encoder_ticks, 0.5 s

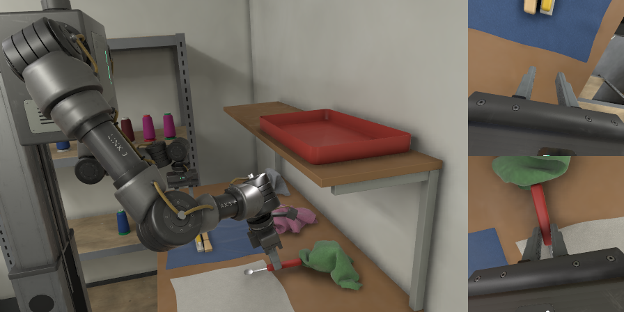R joints 26 21 -38 81 -61 -63 96, 513 -209 35, 26 -1 -97, -1 -100 0, 17. L joints -15 -1 -6 117 -12 -103 -74, 310 206 67, 0 0 -100, -100 2 0, 35. Torso joints 945. Base. Camera 258 -959 592, 20 93 -30, 97 -23 -7
2342,2292,1614,2969,1350,1326,3142,17,1883,2035,1980,3382,1914,874,1207,35,945,0,0,2048

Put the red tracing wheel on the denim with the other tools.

2338,2285,1614,2977,1344,1315,3151,12,1883,2035,1980,3382,1914,874,1207,35,945,0,0,2048
